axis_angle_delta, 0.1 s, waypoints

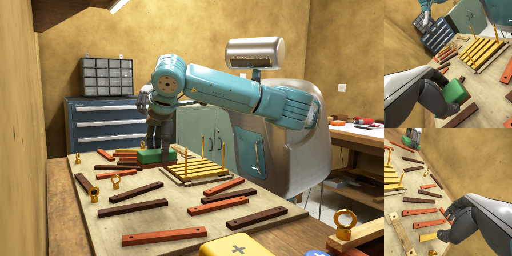R 532 -199 198, 0 0 -100, 89 45 1, 36, tips 15 21 124, 22 72 126, 4 72 126. L 614 288 147, 1 1 -100, -8 100 1, 43, tips 15 -18 124, 21 -76 125, 4 -77 125. Base. Camera 788 960 338, -35 -92 -18, -93 36 1

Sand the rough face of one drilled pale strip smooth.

right position: -0.1 0.0 0.0; rotation: 0.10 0.36 0.93 0.5; gripper: 3.7; thumb: 0.0 0.0 0.1; index: 0.0 0.0 0.0; middle: 0.0 0.0 0.0
left position: -2.3 -5.8 1.9; rotation: -0.42 0.89 -0.16 0.6; gripper: 2.8; thumb: 0.2 -2.3 -0.5; index: 0.0 1.5 -0.3; middle: 0.0 0.8 -0.2
base: 0.0 0.0 0.0
